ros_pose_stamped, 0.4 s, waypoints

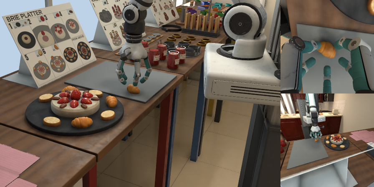R 425 -115 923, 0 0 -100, 45 -89 0, 55, tips 0 -36 146, 34 -11 146, 21 29 146, -21 29 146, -34 -11 146. Camera 211 1123 1413, 13 -91 -40, -99 -16 4
pose: {position: {x: 0.4250, y: -0.1145, z: 0.9225}, orientation: {x: -0.973, y: -0.231, z: 0.002, w: 0.001}}
gripper: {position: 0.0553}
thumb: {thumb_x: 0.0000, thumb_y: -0.0357, thumb_z: 0.1459}
index: {index_x: 0.0345, index_y: -0.0110, index_z: 0.1463}
middle: {middle_x: 0.0208, middle_y: 0.0285, middle_z: 0.1463}
ring: {ring_x: -0.0212, ring_y: 0.0290, ring_z: 0.1464}
little: {little_x: -0.0344, little_y: -0.0112, little_z: 0.1461}

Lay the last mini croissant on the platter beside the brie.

pose: {position: {x: 0.4249, y: -0.1145, z: 0.8888}, orientation: {x: -0.973, y: -0.231, z: 0.001, w: 0.000}}
thumb: {thumb_x: 0.0000, thumb_y: -0.0349, thumb_z: 0.1459}
index: {index_x: 0.0341, index_y: -0.0110, index_z: 0.1463}
middle: {middle_x: 0.0213, middle_y: 0.0290, middle_z: 0.1463}
ring: {ring_x: -0.0210, ring_y: 0.0285, ring_z: 0.1463}
little: {little_x: -0.0338, little_y: -0.0113, little_z: 0.1461}
